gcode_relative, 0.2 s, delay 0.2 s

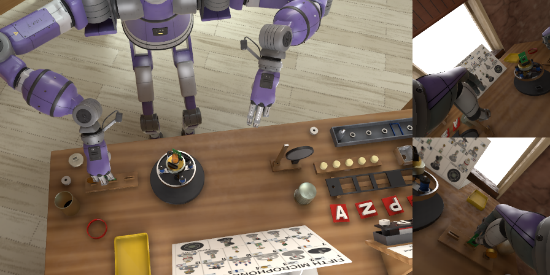R 524 -223 73, 8 0 -100, 100 -2 8, 0, tips 15 40 125, 24 52 126, 6 54 125, -10 40 66. L 474 230 243, 20 -8 -98, -91 35 -21, 46, tips 15 -16 124, 24 -77 125, 6 -77 125, -10 -40 66. Base. Camera 988 -22 1147, -45 10 -89, 17 99 3

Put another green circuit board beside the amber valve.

T1 G91 G1 X-0.4 Y0.1 Z9.8
T1 M100 (middle) -0.5 -1.7 -1.5
T1 M100 (ring) 0.0 0.1 -2.4
T2 G91 G1 X0.0 Y0.0 Z0.0 A0.0 B0.0 C0.0 S46.6
